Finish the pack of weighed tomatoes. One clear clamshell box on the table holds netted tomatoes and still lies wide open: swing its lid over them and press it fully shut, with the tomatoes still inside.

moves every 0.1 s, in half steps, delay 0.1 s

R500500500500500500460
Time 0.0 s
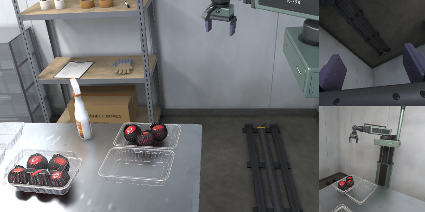C530 R553624609501600509415496553094e568576585

R498500491498502501460
R494500479498504501460
R488500454498506504460
R478500429496510508460
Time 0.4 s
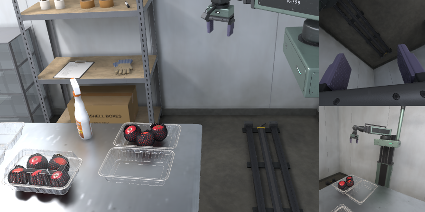C530 R552624606500600508416496555071e568576584

R465500414493514510460
R446500413491516512460
R433500418492518513466
R425498419492518513500
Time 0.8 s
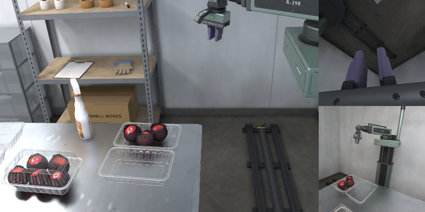C530 R543624588493600504423492564013e565576570

R424498417491516512500
R426498416491516512500
R429498413491516512500
R434496410492514513500
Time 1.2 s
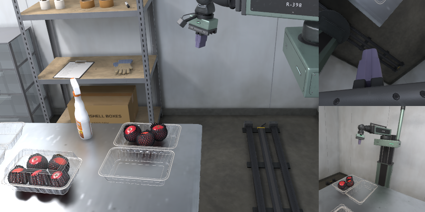C530 R527624569485599501433490574000e556576558

R440496408494514512500
R443496405493514510500
R446496403493514510500
R452496401493514510500
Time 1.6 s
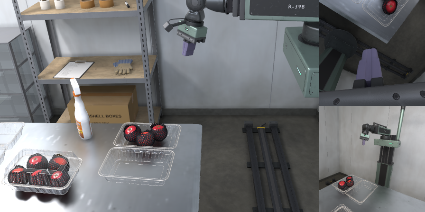C530 R512623546477597498444488582000e547576539

R458494399493512510500
R464494397493512510500
R469494393493514510500
R473494392491514512500
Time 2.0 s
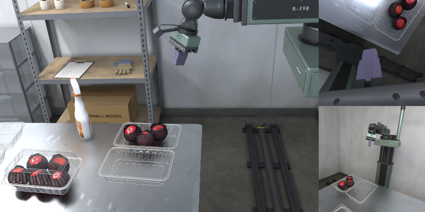C530 R505622526470595497452487587000e545576527

R479494393491514512500
R486494393493514510500
R491492389493514510500
R496492390491516512500
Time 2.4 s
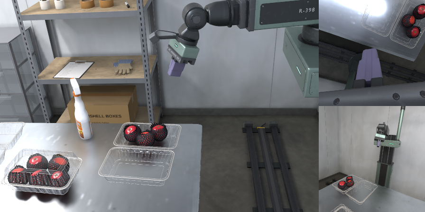C530 R501621503463593497463488592000e544576509

R503490392491516512500
R510490392491516514500
R516488392491518514500
R523488395489522516500
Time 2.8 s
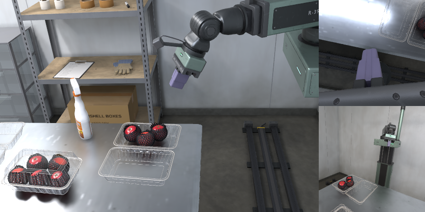C530 R503619479453588497477491597000e548576491

R516486395489522516500
R498486396489520516500
R483486402490518513500
R477488414491516512500
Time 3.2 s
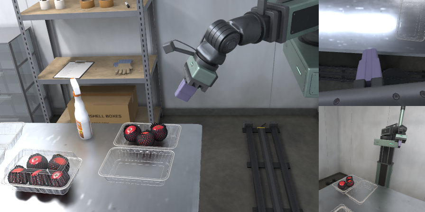C530 R504616456443582500494496600000e553576472

R479490433494512509500
R486496458496506505500
R493498478497502502500
hold
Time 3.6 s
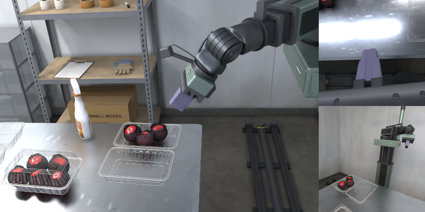C530 R501614443439579501502500600000e550576459

hold
hold
B500496500
B500487500
B500474500
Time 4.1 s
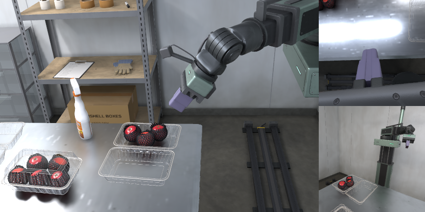C530 R501614443439579501502500600000e550576459

B500461500
B500451500
B500444500
B500440500
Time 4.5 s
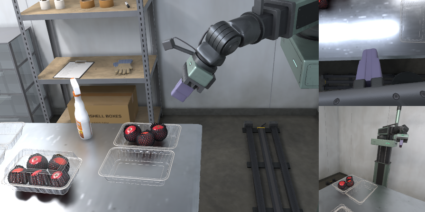C530 R503614459439579501502500600000e552576474

B500438500
B500439500
B500443500
B500451500
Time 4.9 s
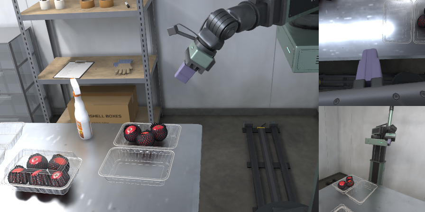C530 R506614489439579501502500600000e556576508

B500461500
B500472500
B500484500
hold
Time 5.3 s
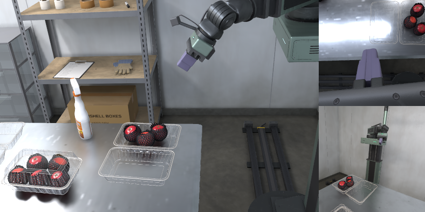C530 R508614504439579501501500600000e557576520

hold
hold
hold
hold
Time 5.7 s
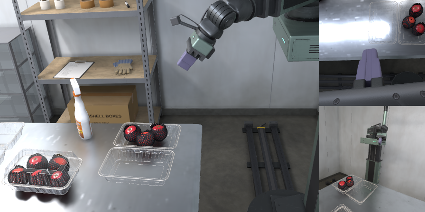C530 R508614505439579501502500600000e558576521

hold
hold
R500502500
R500508500e500508500
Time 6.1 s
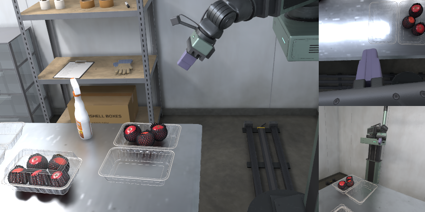C530 R508614505439579501502500600000e558576521

R500516500e500516500
R500524500e500524500
R500530500e500530500
R500536500e500536500
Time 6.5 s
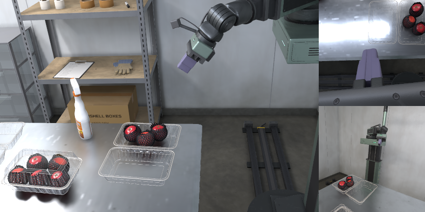C530 R508617505439579501502500600000e558579521

R500542500e498540501
R500548500e497544500
R500554500e494544499
R500556500e494544499
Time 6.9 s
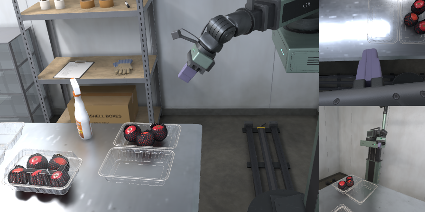C530 R508626505439579501502500600000e557588521

R500554500e497542500
R500554500e497544500
R500552500e500542500
R500554500e497542500
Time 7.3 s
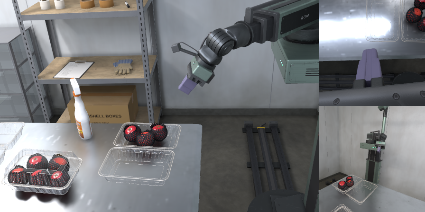C530 R508637505440580501502500600000e557598521

R500552500e500542500
R500552500e500542500
R500552500e500544500
R500552500e500542500
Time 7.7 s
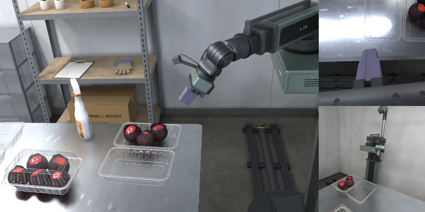C530 R508648505440580501502500600000e557610521

R500554500e497542500
R500554500e497542500
R500550500e500542500
R500552500e500544500
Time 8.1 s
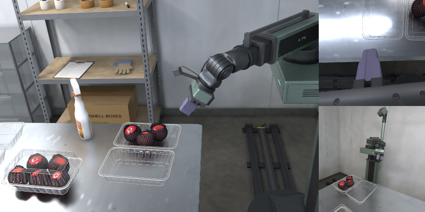C530 R508657505440580501502500600000e557618521

R500552500e500542500
R500554500e500542500
R500554500e500542500
R500552500e500542500
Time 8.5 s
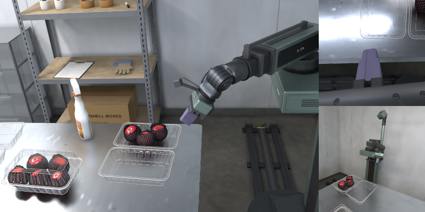C530 R508667505440580501502500600000e557628521

R500552500e500544500
R500552500e500544500
R500552500e500542500
R500554500e500542500
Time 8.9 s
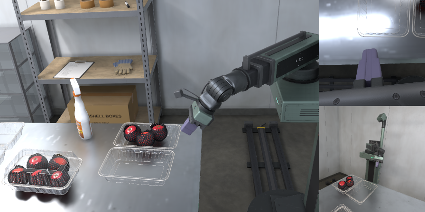C530 R508678505440580501502500600000e557640521

R500552500e500542500
R500550500e500542500
R500554500e500542500
R500552500e500544500
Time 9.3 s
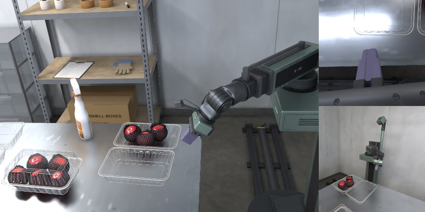C530 R508687505440580501502500600000e557648521

R500552500e500544500
R500552500e500544500
R500552500e500544500
R500550500e500542500
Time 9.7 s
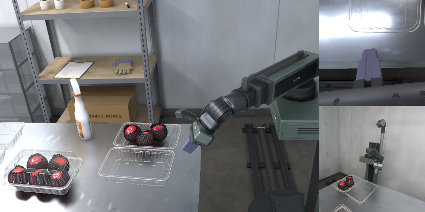C530 R508697505440580501502500600000e557658521

R500544500e503542500
R500536500e506540501
R500528500e503528500
R500518500e500518500
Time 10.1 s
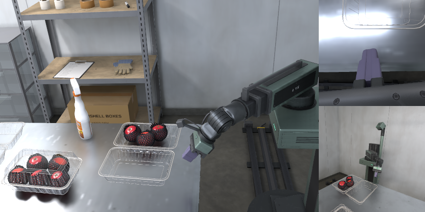C530 R508706505439579501502500600000e557667521

R500510500e500510500
hold
hold
hold
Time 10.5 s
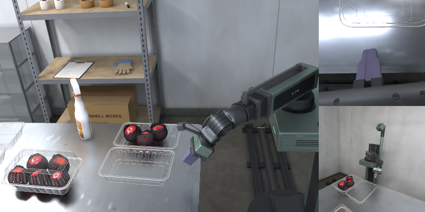C530 R508709505439579501502500600000e557670521

R500506500
R500520500e500520500
R500536500e500534500
R500548500e497542500
R500552500e497544500
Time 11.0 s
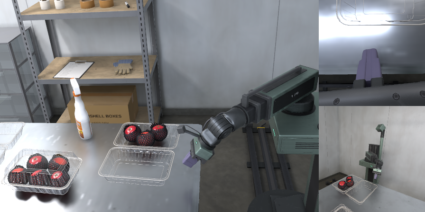C530 R508713505439579501502500600000e557674521

R500548500e500544500
R500538500e503540500
R500520500e503522500
hold
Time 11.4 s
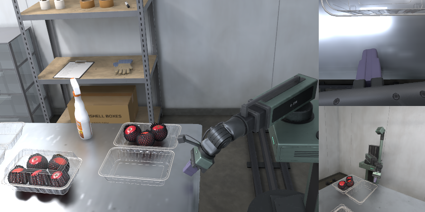C530 R508723505439579501502500600000e557684521

hold
R488500501
R475502504
R462502506500500497500
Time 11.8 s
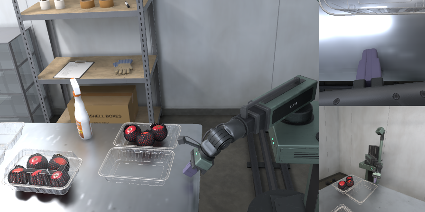C530 R507723505439579501502500600000e557685521

R455502507
R459500506
R471498505501502504500
R482488503500506513500
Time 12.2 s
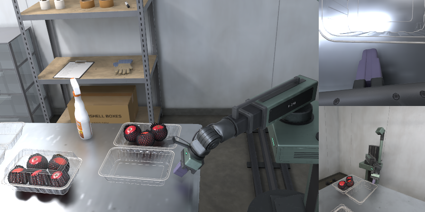C530 R498723507440580501501500600000e548684521

R488480504499508518500
R495470506501512524500
R497462510503514530500
R499458516504516532500
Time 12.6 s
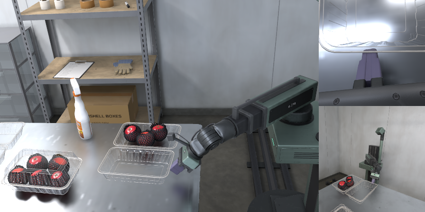C530 R495720508430571505508500600000e550685520

R498458524506518531500
R500456533506520531500
R504456542506522528500
R507462552507522525500
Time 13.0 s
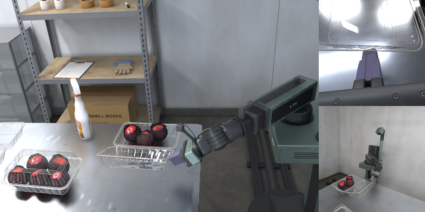C530 R495709514416551520523500597000e556685520

R508466557506522521500
R510474560507520515500
R510480560506520511500
R510488560503520508500
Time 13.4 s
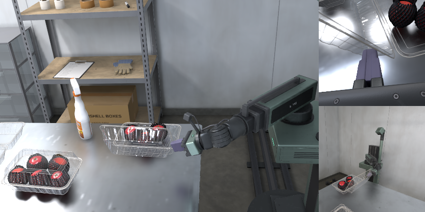C530 R497703525414539533536500593000e559684524

R510494560501520504500
R512500559501518502500
R513506553500518497500
R512510549498518494500
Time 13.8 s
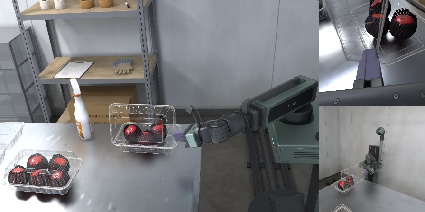C530 R499702538418535546549500587000e560685530

R510512546494516492500
R510516543493514490500
R511518537493514490500
R509518528494512492500
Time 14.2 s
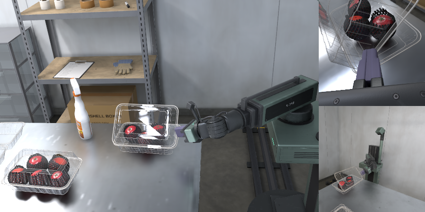C530 R502705549427542554559500581000e559684535

R506516521494510492500
R502512513
R500506507498504497500
R502504503
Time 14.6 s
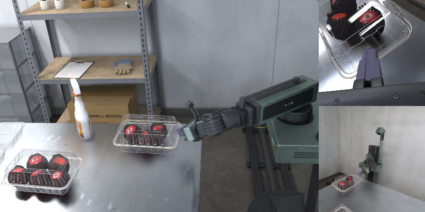C530 R503708554433547557565500576000e558685538

hold
hold
hold
R500496500
R500484500e500486500
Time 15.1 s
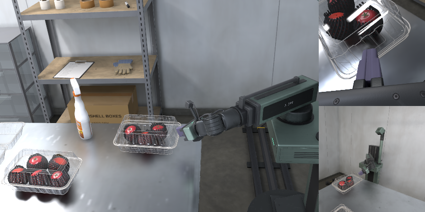C530 R504708554434549557566500575000e558684538

R500468500e500470500
R500454500e500460500
R500446500e502456499
R500444500e502456499
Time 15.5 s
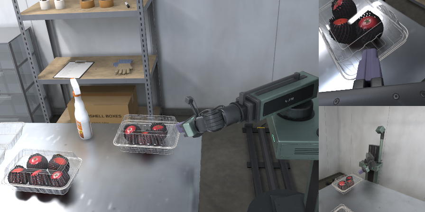C530 R504702554434548557566500575000e558678538

R500448500e500456500
R500450500e500458500
R500452500e500458500
R500462500e498458501
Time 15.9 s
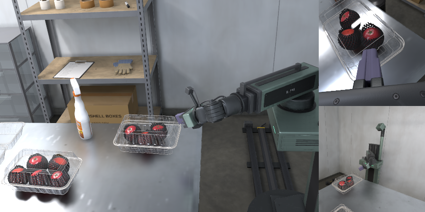C530 R504691554433547558566500575000e558668538

R498478501e497472502
hold
hold
hold
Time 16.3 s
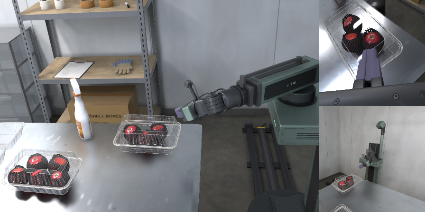C530 R503686554434549557566500575000e557662538

hold
R489504506499496498500
R477508515498492494500
R456514528496486491500
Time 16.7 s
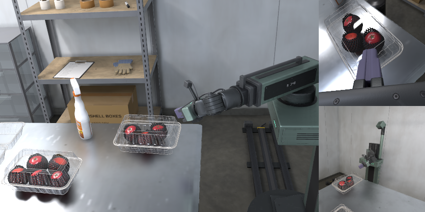C530 R502686555434549556565500576000e557662539

R439520539493478488500
R428526547491474484500
R425526550492472483500
R425526550492470483500
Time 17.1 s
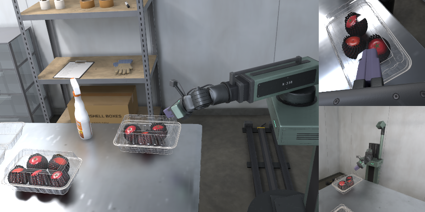C530 R490691563431558544553498585000e547662549

R429526549489470483500
R440522546491474484500
R450518540493478488500
R465512527496484491500
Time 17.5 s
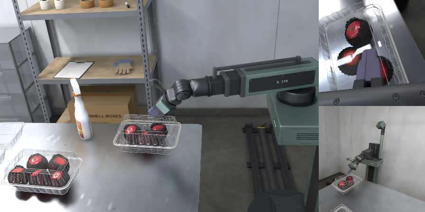C530 R475696573432569525533499594000e533662565

R479508516498490494500
R492504506
hold
hold
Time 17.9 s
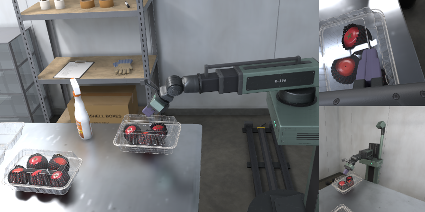C530 R469698577434573518525499597000e527662571

hold
R498504501498500497500
R498510501497500492500
R500512500497500490500
R499512498497500490500
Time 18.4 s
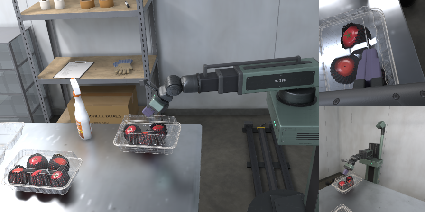C530 R469699578436575517525500597000e525662571

R497512500497500490500
R499512498497500490500
R498510497497500492500
R498506497
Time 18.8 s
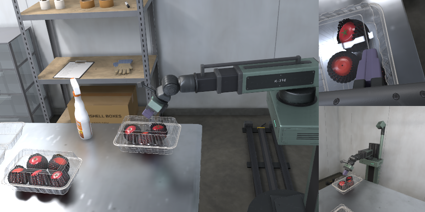C530 R469701578442580515525500597000e523662572

R496506498498500497500
hold
R497502500500500500500
R498502497500500500500
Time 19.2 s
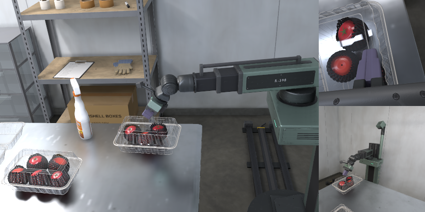C530 R469702578443581515525500597000e521662572

hold
hold
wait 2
R498496497501500504500
R498488497502500513540
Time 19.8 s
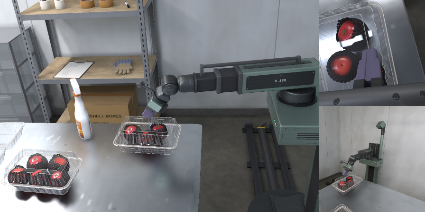C530 R469702578443581515525500597000e522662572

R496476498505500519540
R497470500505500524540
R500470500507500525540
R500472500505500524540
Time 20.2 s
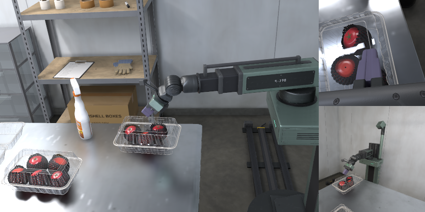C530 R469697577431570518525500597010e528662570

R500482500502500513540
R500492500501500504540
R500498500500500500540
R500500500500500500534
